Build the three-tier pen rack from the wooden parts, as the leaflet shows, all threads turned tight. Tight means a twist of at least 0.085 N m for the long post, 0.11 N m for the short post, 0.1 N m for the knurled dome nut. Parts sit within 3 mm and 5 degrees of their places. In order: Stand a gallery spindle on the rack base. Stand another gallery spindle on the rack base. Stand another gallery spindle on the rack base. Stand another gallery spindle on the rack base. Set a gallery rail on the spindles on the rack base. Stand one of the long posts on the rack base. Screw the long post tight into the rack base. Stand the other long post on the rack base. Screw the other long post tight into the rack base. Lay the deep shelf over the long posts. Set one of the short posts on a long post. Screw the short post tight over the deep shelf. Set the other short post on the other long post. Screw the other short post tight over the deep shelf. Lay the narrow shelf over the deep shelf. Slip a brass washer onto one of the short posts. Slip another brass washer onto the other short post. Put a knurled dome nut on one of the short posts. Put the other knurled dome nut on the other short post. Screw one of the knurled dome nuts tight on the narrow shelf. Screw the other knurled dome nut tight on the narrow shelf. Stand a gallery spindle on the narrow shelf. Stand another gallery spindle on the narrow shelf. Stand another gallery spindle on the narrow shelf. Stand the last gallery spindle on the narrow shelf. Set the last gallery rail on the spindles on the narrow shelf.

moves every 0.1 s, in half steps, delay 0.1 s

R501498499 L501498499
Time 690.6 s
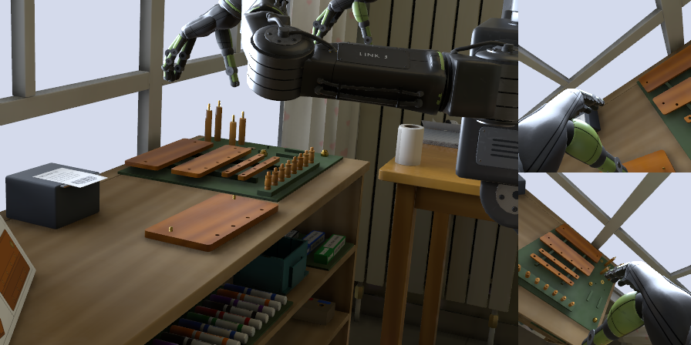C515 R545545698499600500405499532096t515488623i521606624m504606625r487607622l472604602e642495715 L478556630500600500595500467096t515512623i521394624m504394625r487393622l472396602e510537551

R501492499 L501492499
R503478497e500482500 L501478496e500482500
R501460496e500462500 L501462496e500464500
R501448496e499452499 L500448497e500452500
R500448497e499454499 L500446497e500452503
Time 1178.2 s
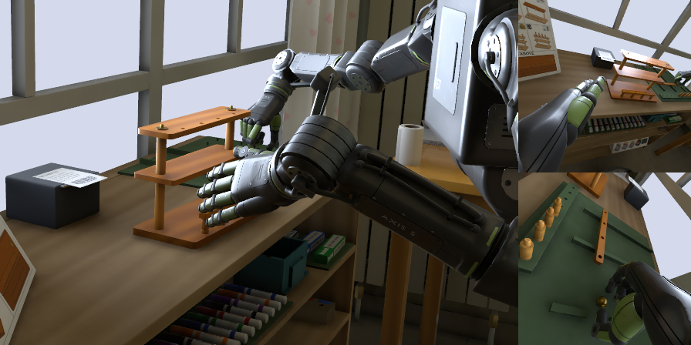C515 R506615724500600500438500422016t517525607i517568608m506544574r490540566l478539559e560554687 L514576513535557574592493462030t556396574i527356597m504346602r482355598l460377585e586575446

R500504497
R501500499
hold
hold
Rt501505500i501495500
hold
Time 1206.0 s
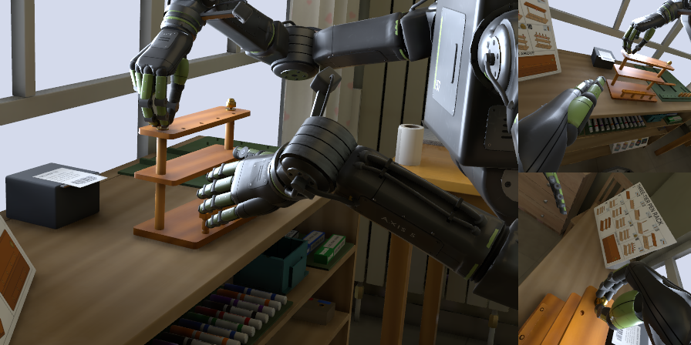C515 R466565579501600500431501427010t515537624i524560625m506563625r490542556l478542551e520547655 L514576513535557574592493462030t556396574i527356597m504346602r482355598l460377585e586575446

R503500500501612501500
R501500499501614501500
R501498499501618501500e465490427
R501498499501620501500e461456425
R501498499501620501500e461418428
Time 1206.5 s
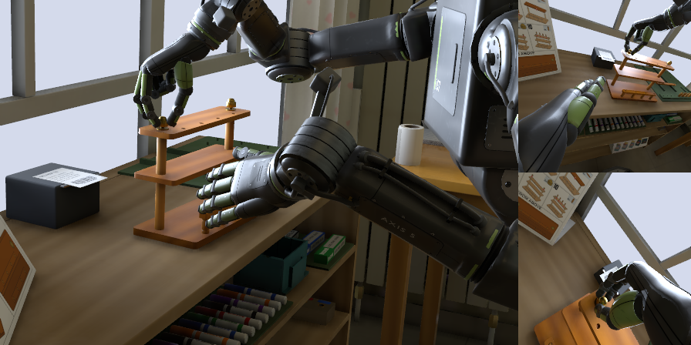C515 R466565578500600500401501514009t516537624i524561625m506563625r490543556l478542551e513543641 L514576513535557574592493462030t556396574i527356597m504346602r482355598l460377585e586575446

R501498499501616501500e467382428
R499498501501604501500t500506498i499496499m500496499e480374429 Le500500500
R501496504500562500500t500502500i500499500m500499500e493414456
R501494504500510500500t500499500i500501500m500501500e503450494
R501496507499450499500t500497500i500504500m500503500e510462541
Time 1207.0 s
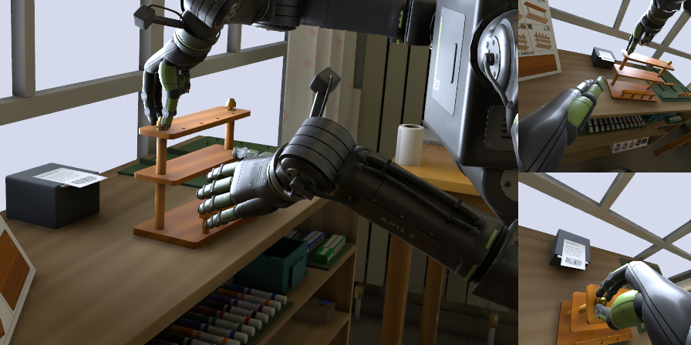C515 R466565577500600500441500581011t516536624i524561626m506563625r490543556l478542551e509519629 L514576513535557574592493462030t556396574i527356597m504346602r482355598l460377585e586575446

R501498507499406499500t500494500i500506500m500506500e521472582
R503498508499386499500t499491500i500506500r500498503l500500503
R503498506499382499500t499491500i500503500m500501500r500498506l501498505
R501496501497382500500t500495500r500499504l501497504e538512593
R501498501497386500500m501499500r500500502l501498504
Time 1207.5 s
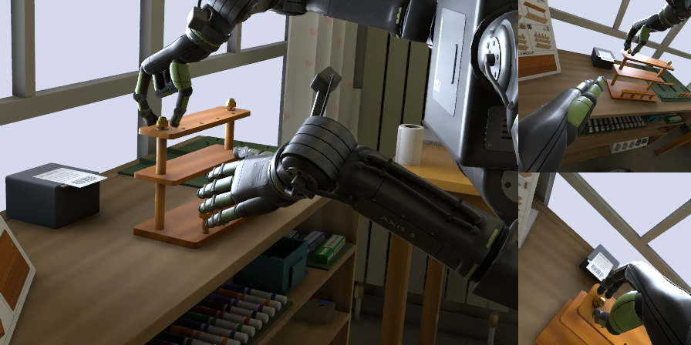C515 R466566579501600501400501507026t515526624i524567625m506568625r490541560l478541555e516516652 L514576513535557574592493462030t556396574i527356597m504346602r482355598l460377585e586575446

R503496503497394500500r500500502l500500503
R501496504496404501500t500501500
R500496503497410503500r500500502l500500502
R500498503497412503500r500500502
R499496501497414500500r500500502
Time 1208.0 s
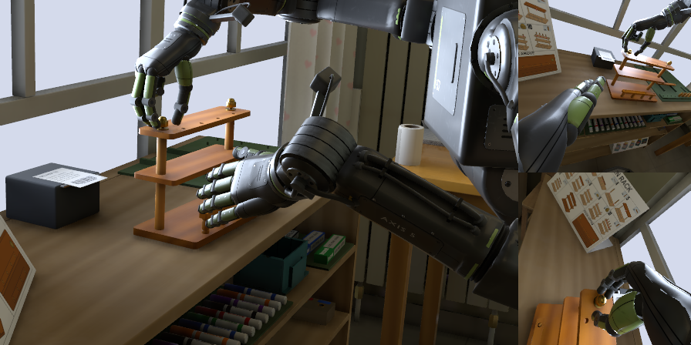C515 R466565579500600501433501426026t515526624i524567625m507568625r490541563l478540559e521522662 L514576513535557574592493462030t556396574i527356597m504346602r482355598l460377585e586575446

R499496501497414500500r500500502
R500496503497408500500r500500502l501500501
R500498503499400499500
R501498501500392500500
R503496500499396501500
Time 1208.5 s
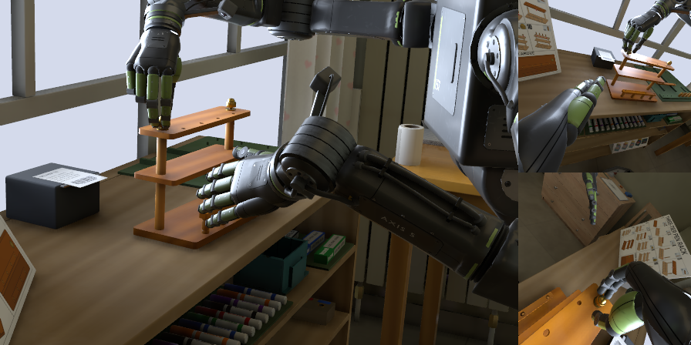C515 R465565580500600500512500401026t515527624i524567625m507568625r490541566l479539560e514529648 L514576513535557574592493462030t556396574i527356597m504346602r482355598l460377585e586575446

R503496500500434500500
R503498500500476500500
hold
hold
hold
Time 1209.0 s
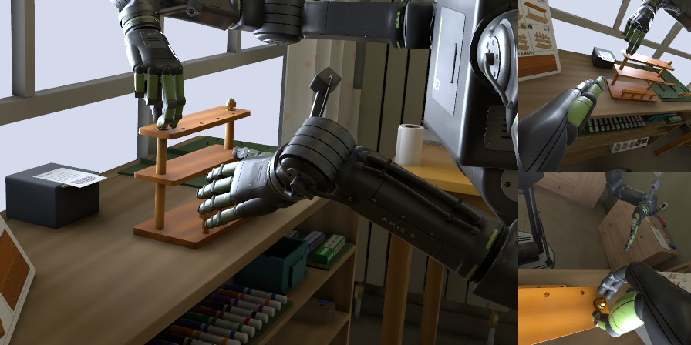C515 R465565579500600500549500413026t515527624i524567625m507568625r490541566l479539560e511528640 L514576513535557574592493462030t556396574i527356597m504346602r482355598l460377585e586575446

hold
hold
R500498503t500504500i500495500m500495500
R500498503
Rt500504500i500495500m500495500
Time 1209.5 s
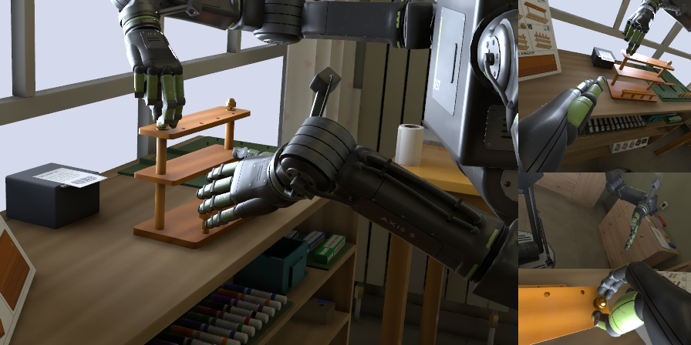C515 R465565579500600500549500413022t515528624i524565625m507565625r490541566l479539560e511528639 L514576513535557574592493462030t556396574i527356597m504346602r482355598l460377585e586575446

Rt500504500i500495500m500495500
Ri500495500m499500500
Rt500503500i500499499m500500499
Rt500504500i500501499
hold
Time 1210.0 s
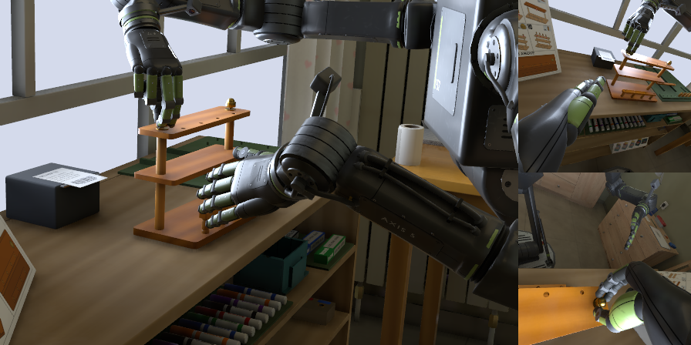C515 R465565579500600500549500413014t516533624i524561625m506563625r490541566l479539560e511528639 L514576513535557574592493462030t556396574i527356597m504346602r482355598l460377585e586575446

Rt499504500
Rt499500500
Rt500504498i499497499m499497499r500500499l500500499
Rt501508497i499495499m499495498r500500497l500500497
R503498503500508500500t501510497i499494499m499494498
R504498501501548501500i499495499m500495498r500500497e516498552
R504498501501590501500r500500497l501500498
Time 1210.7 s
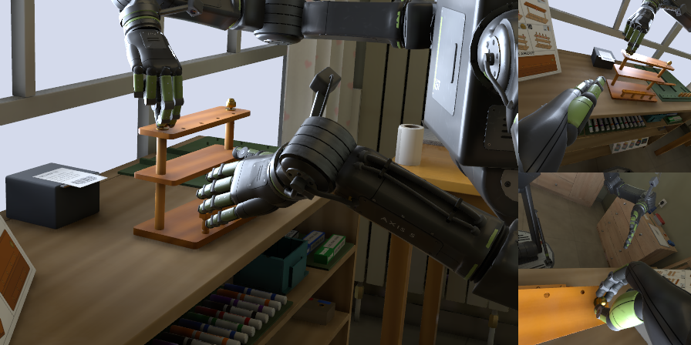C515 R465565579500600501527501404010t515537624i524561625m506562625r490541563l479539557e512528644 L514576513535557574592493462030t556396574i527356597m504346602r482355598l460377585e586575446

R506498503499604501500t501508498i499497499m500496499l501501498
R506498503499600501500t501509497i499496498r500500497l501501498e537478576
R504498501499594501500m500494498r500500497l500500498
R503500500499588501500l500500498
R503500500499586501500i499496499r500501497l500500498e514464520
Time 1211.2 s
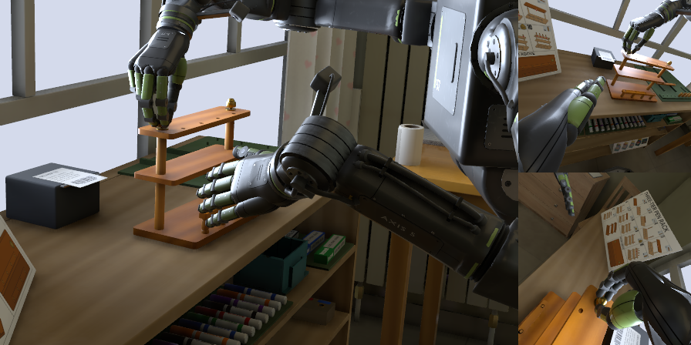C515 R466565579500600500450500413010t515537624i524561624m506563625r490540559l479540554e521523662 L514576513535557574592493462030t556396574i527356597m504346602r482355598l460377585e586575446

R503498500500584500500e506452503
R503498500500582500500l500501498
R503498500500582500500
R503498500501592501500r500501499
R501498499501604501500e467472431
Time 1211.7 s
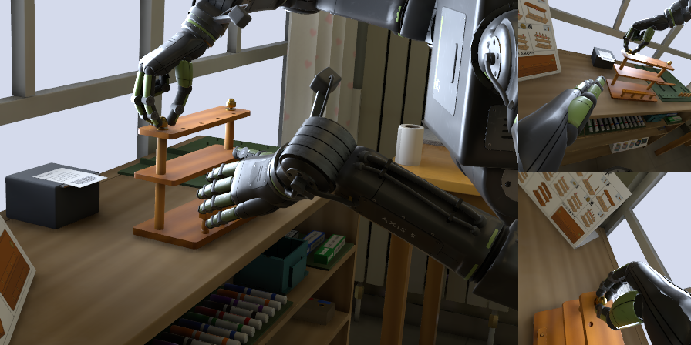C515 R466565578500600500404500474010t515537624i524561625m506563625r490542557l478541552e519514657 L514576513535557574592493462030t556396574i527356597m504346602r482355598l460377585e586575446

R501498499501614501500
R500496500499618501500
R500498500499618501500e468492393
R500498500501616501500t501507498m500495498r499501499e479472387
R503496500503582500500t500503499i500498499m500498499r500501500e491470415
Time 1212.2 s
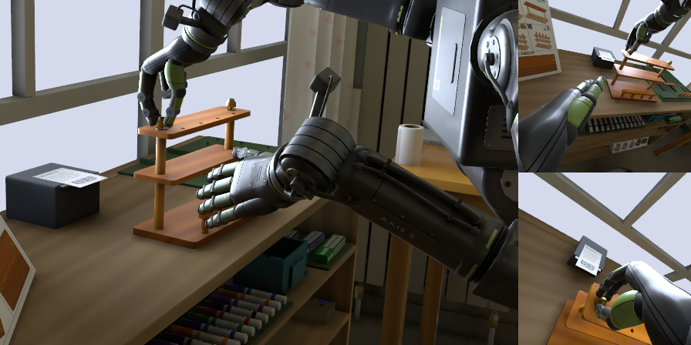C515 R466566577500600500436500577010t515537624i524561625m506563625r490543556l478541551e511509631 L514576513535557574592493462030t556396574i527356597m504346602r482355598l460377585e586575446

Rt500499500i500501500m500501500r500499500
R501496504500472500500t500498500i500503500m500503500r500499500
R501498507500420500500t500496500i500505500m500504500
R501498507499390499500t500492500i500506500m500505500r500499502l500499502e524494596
R501498507499382499500t500491500i500503500m500502500r500499506l500499503
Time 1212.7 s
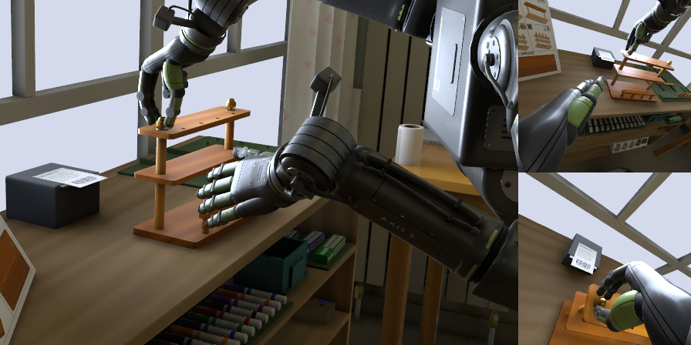C515 R466566578500600501411500545020t515532624i524566625m506567625r490541557l478541552e513506639 L514576513535557574592493462030t556396574i527356597m504346602r482355598l460377585e586575446

R501498504499382499500t500494500
R503500503499384499500m500499500l501499505e538516590
R503498503497394500500r500500502e535508568
R501496504496408501500r500500502l501499504
R500496503497416500500r500500502l500500502
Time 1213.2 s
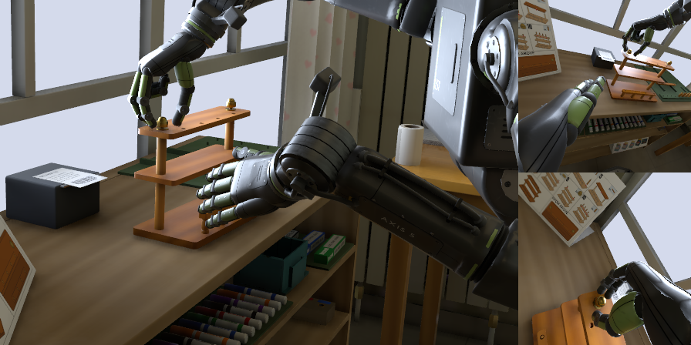C515 R466566579500600501413501451026t515526624i524567625m506568625r490540563l479539558e521510659 L514576513535557574592493462030t556396574i527356597m504346602r482355598l460377585e586575446

R500496503497420500500r500500502l500500502
R500498503497422500500r500500502
R500498503497422500500e487556493
R500498500500414500500e476582473
R501498501500404500500e468582449
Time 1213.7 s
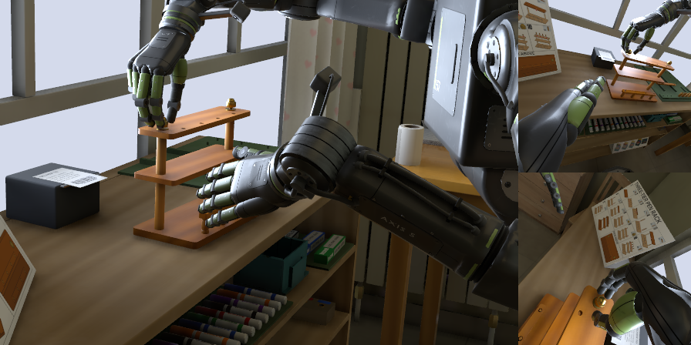C515 R465565579500600501469501405026t515526624i524567625m506568625r490541566l479539560e519523659 L514576513535557574592493462030t556396574i527356597m504346602r482355598l460377585e586575446

R501500504499396499500
R500498503500388500500
R501496499500400500500t500504500i500497500m500495500e464488400
R503496500500444500500
Rm500495500
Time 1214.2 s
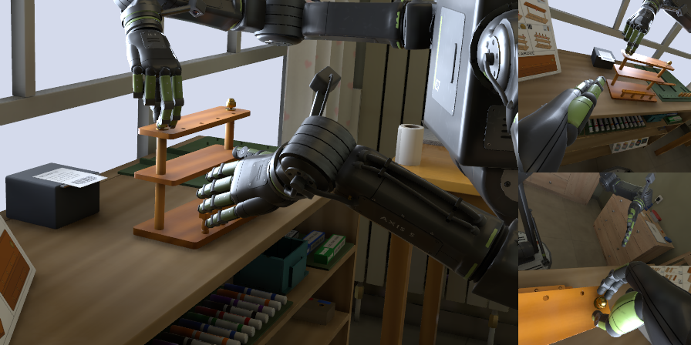C515 R465565579500600500550499413021t515529624i524565625m506564625r490541566l479539560e511528639 L513576513535557574592493462030t556396574i527356597m504346602r482355598l460377585e587574446

R503500506t500503500i500497500m500495500
Rt500503500m499500500
Ri500497501m500500499
Rt500503500i500497500m500500499
Rt500503500i500496500
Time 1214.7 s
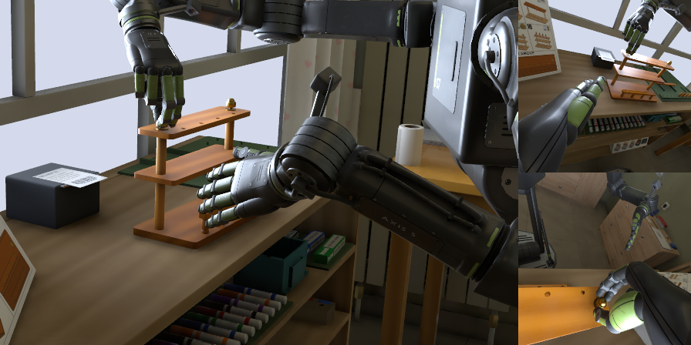C515 R465565579500600500550500413014t515533624i524561625m506564625r490541566l479539560e511528639 L514576513535557574592493462030t556396574i527356597m504346602r482355598l460377585e587575446

Rt500503500i500495500m500500501
Rt500503500i499500500m500500501
Rt500503500i500501500
Rt500501500i499497499m500498499
Rt500504499i499494499m500495498r500500498l500500498
Rt500505498i499493498r500500497l501500497
Rt500506498
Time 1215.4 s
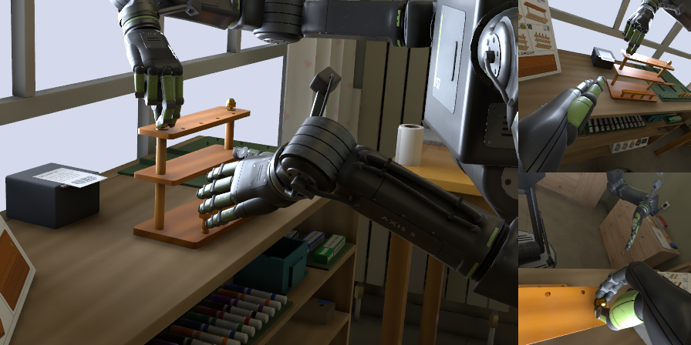C515 R465565579500600500550500413010t515535624i524559626m506563626r490541565l479539559e511528639 L514576513535557574592493462030t556396574i527356597m504346602r482355598l460377585e587575446

Rr500500497l501501497
Rt501506498i499496499r500500497
Rl500500498
Rr500500497l500500498
R501498501500518500500
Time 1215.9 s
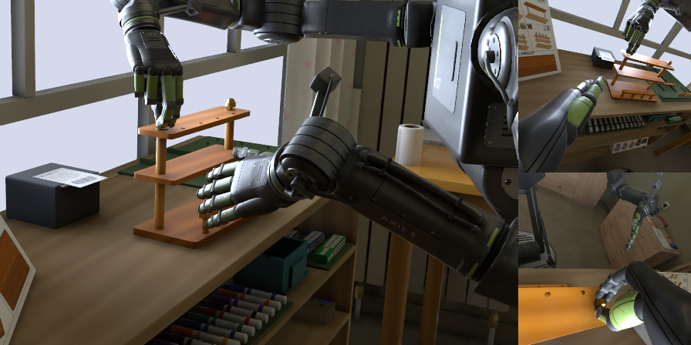C515 R465565579500600500550500413010t515536624i524558626m506563625r490540560l479540555e511528639 L514576513535557574592493462030t556396574i527356597m504346602r482355598l460377585e587575446

R503500503501562501500r500501497l500501498e522500566
R503500503500596503500l500501498
R506498503499604501500t501508497i499495498m500496498e542486592
R504498501499598501500t501509497m500495498r499501499l500501498
R503500500499592501500t502509497m500494497r499501499
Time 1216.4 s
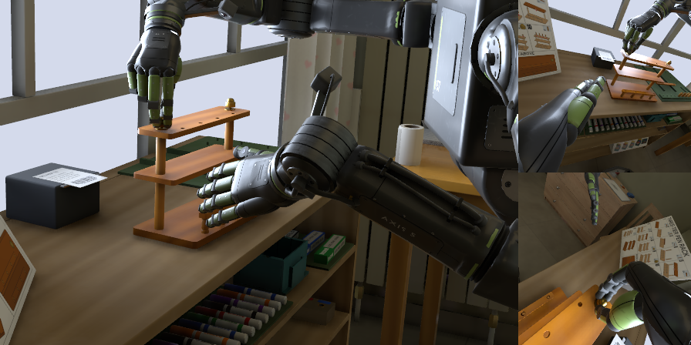C515 R465565579500600501477501403009t514536623i524558625m507563625r490541557l478541552e519526658 L514576513535557574592493462030t556396574i527356597m504346602r482355598l460377585e586575446

R504498499499588501500e522466532
R504498499499586501500r500501499
R504498499499584501500m499494498e503454497
R503498500500582500500
R503498500500584500500
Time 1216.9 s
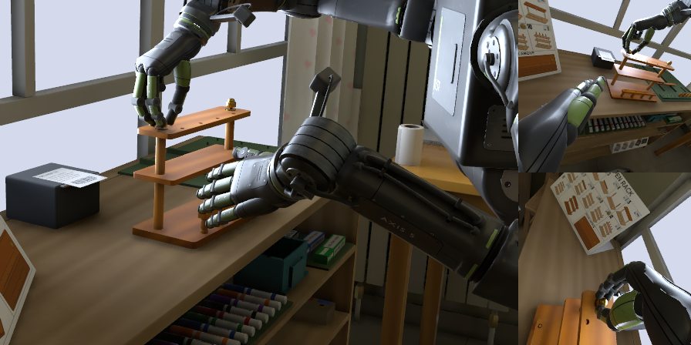C515 R466565578500600500415500447009t514537623i524558625m506563625r490543556l478542551e521516660 L514576513535557574592493462030t556396574i527356597m504346602r482355598l460377585e586575446

R501498499500596500500
R501498499501608501500e464476423
R500498497501616501500
R499498499501618501500e464486394
R500498500500618500500e471486390
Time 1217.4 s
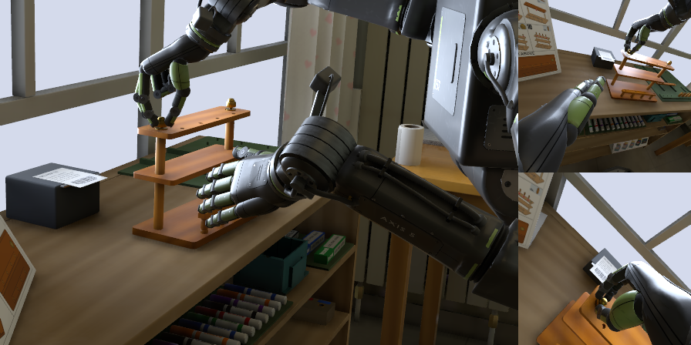C515 R465566578500600500409500541009t514536623i524558625m506563625r490543556l478542551e513511641 L514576513535557574592493462030t556396574i527356597m504346602r482355598l460377585e586575446

R500496500500610500500t502506499i499496499m500496499e481482394
R501496501501570501500t501502500i500499500m500499500
R504496501501518501500t500499500i500501500m500501500
R503498503499456499500t500497500i500503500m500503500
R503498506500410497500t500495500i500505500m500505500e516492578
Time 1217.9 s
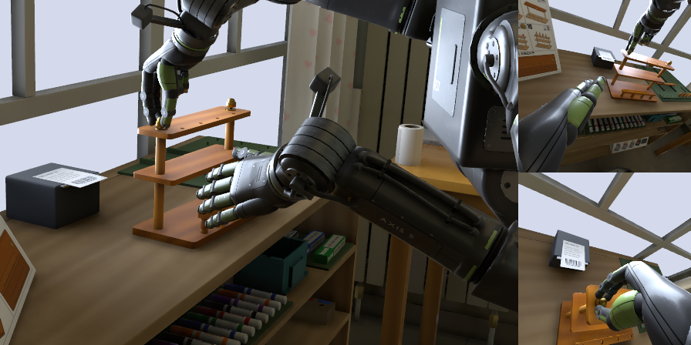C515 R465566577500600500431500573012t514535624i524560626m506565626r490543556l478542551e511509631 L514576513535557574592493462030t556396574i527356597m504346602r482355598l460377585e586575446

R504498507500388497500t500492500i500509499m500506499r500500503l500499504
R503498506500382500500i500507500m500502500r500499504l500499503e532504602
R501500504499386499500t501496501i500504500r500498507l501498506
R501498504499390499500r500499504l500500503e536516583
R503498503497400500500t501499501r500501503l500500503e532510562
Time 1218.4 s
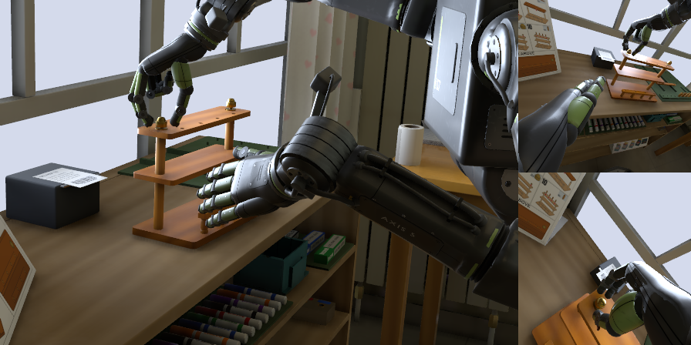C515 R465566579501600501402501479026t515527624i524568625m506568626r490541562l478540556e519510655 L514576513535557574592493462030t556396574i527356597m504346602r482355598l460377585e586575446

R501496504497412500500r500500502l500500502
R501498504497418500500m501499500r500500502
R500498503497418500500
R499498501497420500500r500500502l500500501
R499496501497420500500r500499501e486564489
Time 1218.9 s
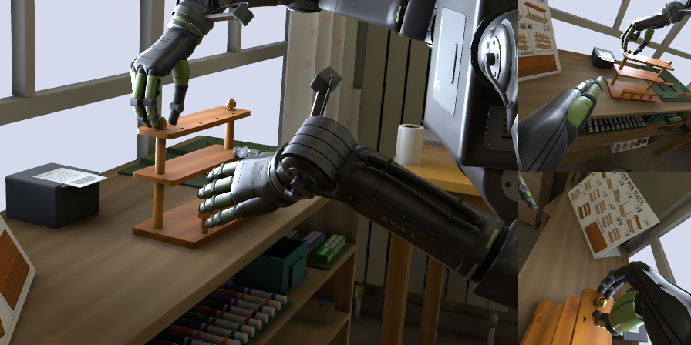C515 R465565579500600501445500416026t515526625i524568625m507567626r490541565l478540558e521517661 L514576513535557574592493462030t556396574i527356597m504346602r482355598l460377585e586575446

R501498501500412500500r500499501e474586466 Le500496500
R501500504500404500500l501499501e467574442
R501502504500394500500
R501498501500386500500t500503500i500499500m500498500
R501494499500414500500t500507500i500495500m500494500e468482413
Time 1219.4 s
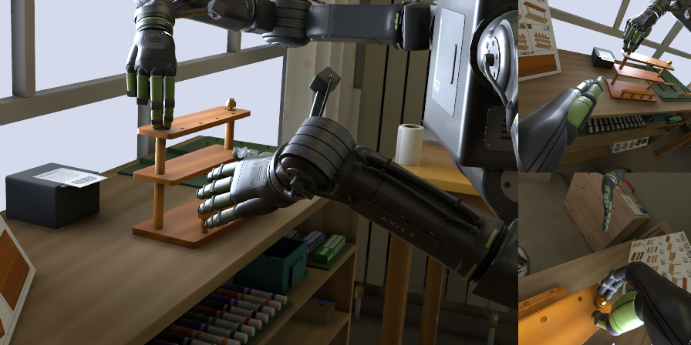C515 R464566580500600500532500405025t515527625i524567625m507567626r490540566l479539560e512531644 L514576513535557574592493462030t556396574i527356597m504346602r482355598l460377585e586575446

R503494500500460500500
R503496503t500506500i500495500m500494500
Rt500506500i500495500m500494500
Rt500502500i500495500m500499500
Rt500501499i500495500
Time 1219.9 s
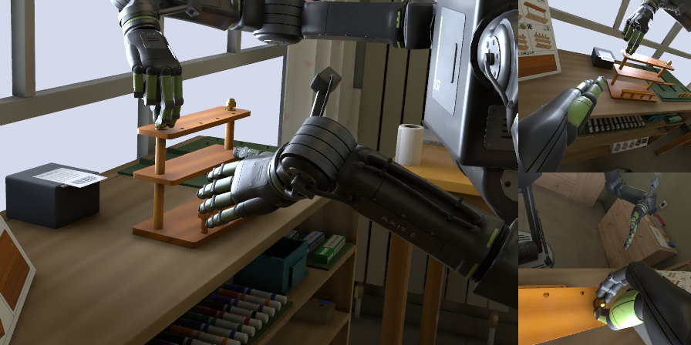C515 R465565579500600500548500412012t515534625i524560626m507561627r490540566l479539560e511529639 L514576513535557574592493462030t556396574i527356597m504346602r482355598l460377585e586575446

hold
Rt501508498i499499499m499495498
Rt501513497i499498499m499493498r500500497l500500498
Rl501500497
Rt501511497i499496499r500500497
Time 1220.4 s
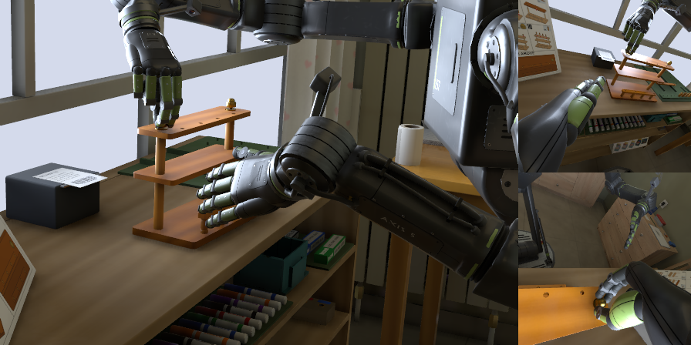C515 R465565579500600500548500412009t515535625i524559626m506560626r490540564l479539558e511529639 L514576513535557574592493462030t556396574i527356597m504346602r482355598l460377585e586575446

Rt501510497r500500497l501501497
Rr500500497
R503498503500498500500
Rr500500497l500500498
R501498501500500500500
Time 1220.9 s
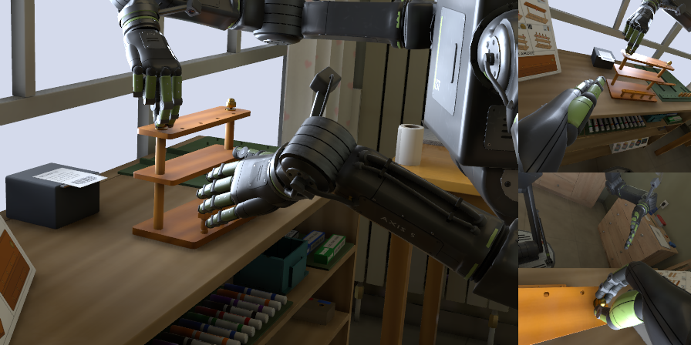C515 R465565579500600500549500413009t515535625i524559626m506560626r490540560l479540555e511528639 L514576513535557574592493462030t556396574i527356597m504346602r482355598l460377585e587575446

R503498503500530500500
R503500503501578501500t500510497r500501498l500501498e529502582
R506500503501602501500
R506498503499602501500t500511497i499495498e540482584
R504500501499596501500t501512497m500493497r499501499l500501499
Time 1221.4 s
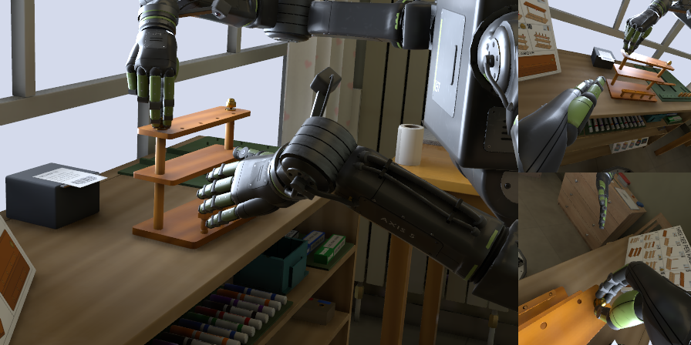C515 R465565579500600501487501401009t514535625i524559626m506560626r490541557l479541552e517527656 L514576513535557574592493462030t556396574i527356597m504346602r482355598l460377585e586575446

R504500501499590501500t501513496i499494498m500492497
R504500501499586501500r500501499
R504500501500584500500r500501499e507458507
R503500500500582500500t501512496
R503500500501582501500
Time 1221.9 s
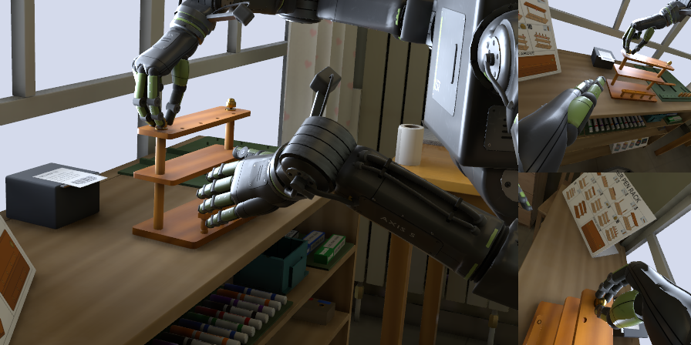C515 R466565579500600500420500439009t514536625i524559625m506560626r490542556l478542551e521518661 L514576513535557574592493462030t556396574i527356597m504346602r482355598l460377585e586575446

R503500500501588501500e480472461
R503500500501600501500
R501498499501610501500
R501498499503616500500e461482403
R500498500503618500500
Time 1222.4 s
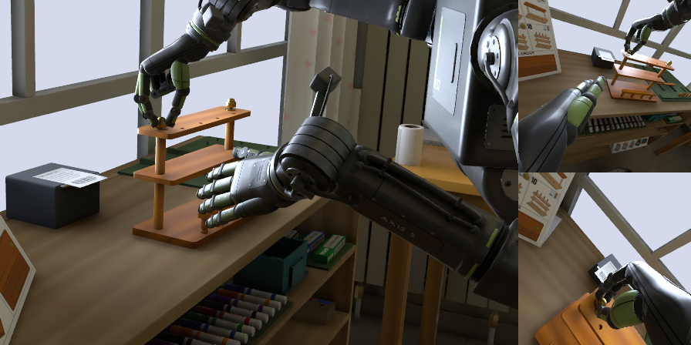C515 R465566578500600499404501527009t514536625i524559625m506560626r490542556l478542551e514513645 L514576513535557574592493462030t556396574i527356597m504346602r482355598l460377585e586575446

R500498500503618500500e472482386
R503498500503600500500t501507498i499496499m500495498e485472401
R503496500503556500500t500501500i500499500m500499500
R503496503501500501500t500498500i500502500m500502500
R501498504500440500500t500496500i500504500m500503500
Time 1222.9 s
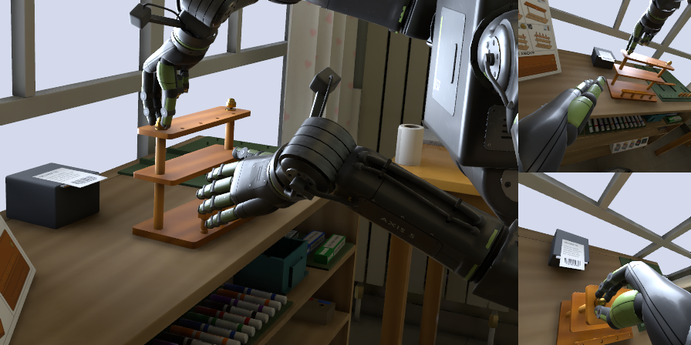C515 R465566578500600500439500579011t514535625i524560626m506562627r490542556l478542551e510509629 L514576513535557574592493462030t556396574i527356597m504346602r482355598l460377585e586575446

R501498504500400500500t500492499i500508499m500507499r500499501l500499501e521488582
R503498506500386500500t501491500i500508500m500508499r500497503l500499504
R503498506500386497500t501494500i500505500m500504499r500499506l500499503
R501498504499388499500r500499505l501499506e535516590
R500500506499394499500m500498500e533512572
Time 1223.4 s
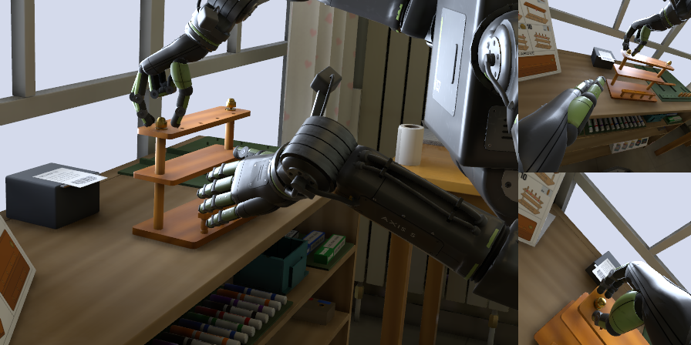C515 R465566578501600500400501492027t515526625i524568625m506569626r490540561l478540555e517509652 L514576513535557574592493462030t556396574i527356597m504346602r482355598l460377585e586575446

R500498506499406501500i500499500r500500502e527508552
R499498504499416501500r500500502l500500502
R500496503497418500500r500500502
R500498503499420499500t500501500r500500502
R500498503499422499500r500500502l500499501e490548496
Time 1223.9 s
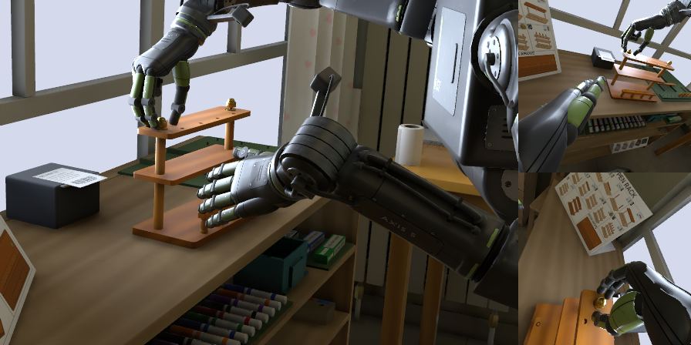C515 R465566579500600501437500423026t515526625i524567625m506567626r490540564l478540559e522515661 L514576513535557574592493462030t556396574i527356597m504346602r482355598l460377585e586575446

R500498503500418500500e480572480
R500498503500410500500e473588459 Le500500500
R501500504499400499500
R501500504499392499500
R500496500500390500500t500505500i500495500m500495500
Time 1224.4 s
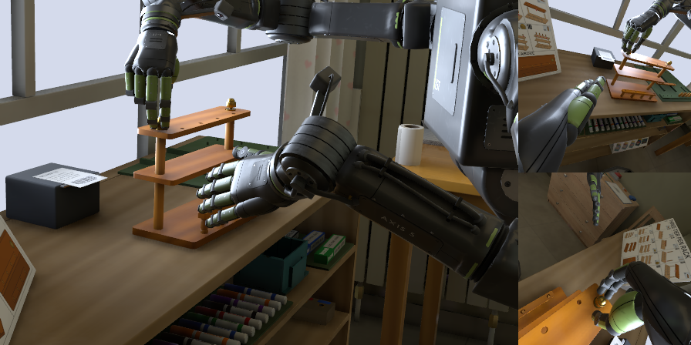C515 R464566580500600500517500401025t515527625i524567625m506567626r490540566l478539560e514530649 L514576513535557574592493462030t556396574i527356597m504346602r482355598l460377585e586575446

R503496497500426500500t500506500m500494500e471484421
R503496500500470500500i500494500m500494500
Rt500505500i499494500m500494500
Rt500505500i500494500m500494500
Rt500505500i500496500m500499499
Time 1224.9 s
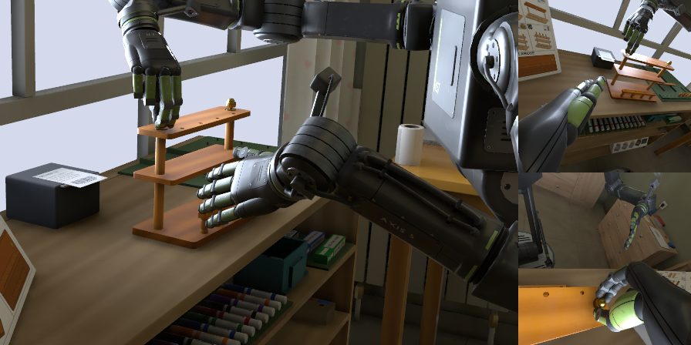C515 R465565579500600499549499413011t515533625i524559626m506560627r490540566l478539560e511528639 L514576513535557574592493462030t556396574i527356597m504346602r482355598l460377585e586576446

Rt500503499m500497498
Rt501507497i499496498m500495497r500500499l501501498
Rt501510496i498494497m500492497r500500497
Rt501508497i498496498m500494497l501501497
Rm500494498r500500497
Rr500500497l500500498
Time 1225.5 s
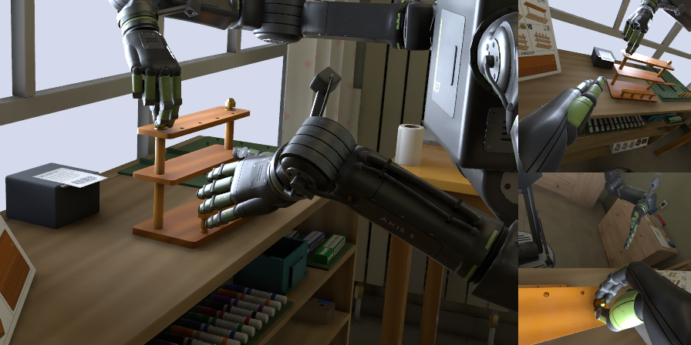C515 R464566579500600500548500413010t515534624i524559625m506560626r490540563l479540557e511528639 L514576513535557574592493462030t556396574i527356597m504346602r482355598l460377585e586576446

Rr500500497l500500498
hold
Rr500500497l500501498
R503498503500506500500
R503498503501544501500r500501498l500501498
R503500503501588501500
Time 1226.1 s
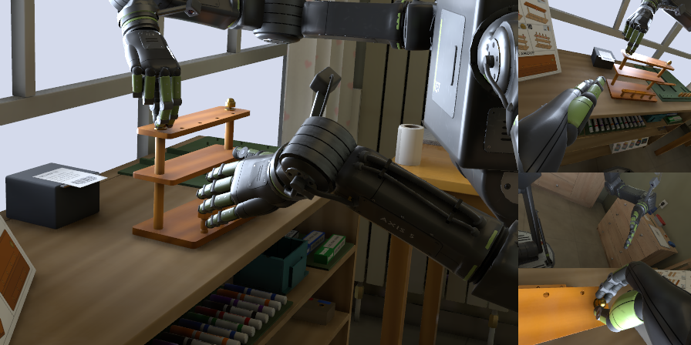C515 R464566579500600500544500410010t515534624i524559625m507560626r490540559l479541554e512529643 L514576513535557574592493462030t556396574i527356597m504346602r482355598l460377585e586576446

R506498503499604501500r500501499l500501498e539494594
R506500503499600501500t501510497i499495498r500501499 Le501496501
R506500503500594500500t501510497i499494498m499493497r500501499l500501498
R504498501500588500500t501510497r499501499
R506500500499586501500m499492496r499501499
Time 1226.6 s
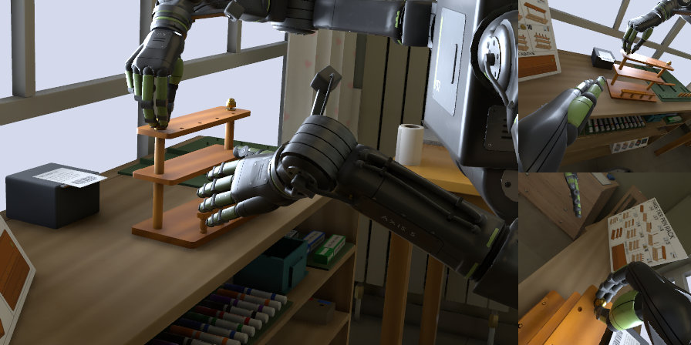C515 R465566579500600501451501413010t515535624i524559625m506560626r490542557l478542551e520523661 L514576513535557574592493462030t556396574i527356597m504346602r482355598l460377585e586575446

R506498500499584501500m500492497e507462507
R506498500499582501500t501510497r500501499
R506498500501582501500
R504498499503590500500e477472455
R503498500501602501500
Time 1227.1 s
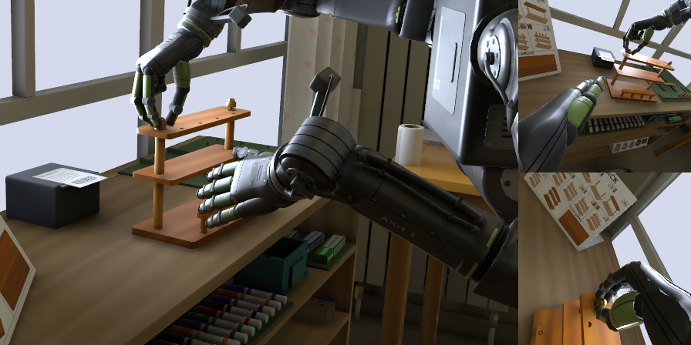C515 R465566579500600500407500464009t515535624i524559625m506560626r490543556l478542551e519515657 L514576513535557574592493462030t556396574i527356597m504346602r482355598l460377585e587575446

R501498499501612501500e464474417
R501498499501618501500
R501498499501618501500
R501498499503618500500t500510497m500493497e476482390
R503496500503588500500t500505499i500498500m500497499e489470414
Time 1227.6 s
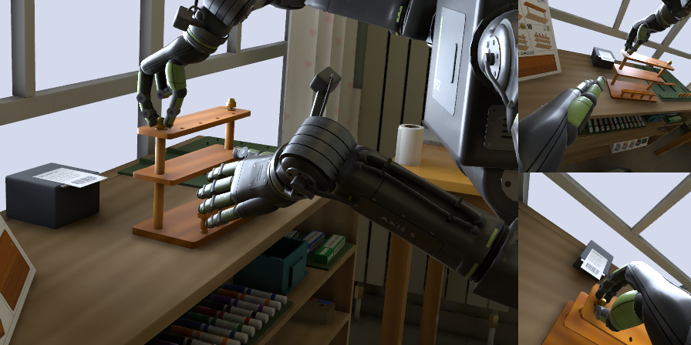C515 R465566578500600499421500562009t515535624i524558625m506560626r490543556l478542551e510511633 L514576513535557574592493462030t556396574i527356597m504346602r482355598l460377585e586575446

R503496500503540500500t500499500i500501500m500501500
R504496501500480500500t501498500i500503500m500502500
R503498503499426499500t501495500i500504500m500503500e513488561
R503498506499394499500t500492500i500508500m500507499r500499502l500499502
R503498506500384500500t500494500r500499504l500499503
